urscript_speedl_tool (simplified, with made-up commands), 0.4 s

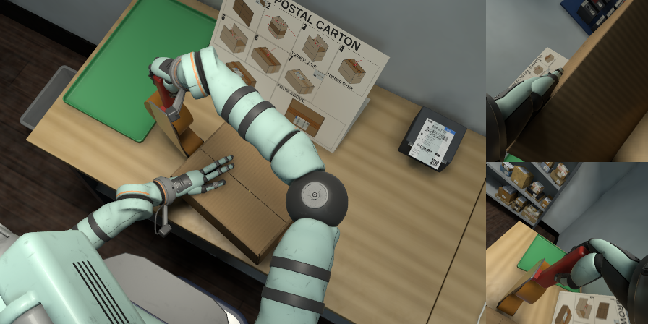R -141 930 508, -5 100 3, -71 -5 70, 17, tips 13 24 104, 19 53 105, 4 54 105. L -71 1180 387, 37 90 24, -75 44 -49, 25, tips 45 -87 62, 22 -121 81, 4 -129 85. Base. Camera 1245, 1 94 35, 100 -1 0

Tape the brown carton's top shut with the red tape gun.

right: speedl(in_tool([-0.001, -0.049, 0.015, 0.60, 0.01, 0.01]), a=5)
right: rq_move(250)
right: set_thumb([0.003, 0.001, -0.002])
right: set_index([0.000, 0.000, 0.000])
right: set_middle([0.000, 0.000, 0.000])
left: speedl(in_tool([0.000, 0.000, 0.000, 0.00, 0.00, 0.00]), a=5)
left: rq_move(223)
left: set_thumb([0.000, 0.000, 0.000])
left: set_index([0.000, 0.000, 0.000])
left: set_middle([0.000, 0.000, 0.000])
set_base([0.000, 0.000, 0.000])
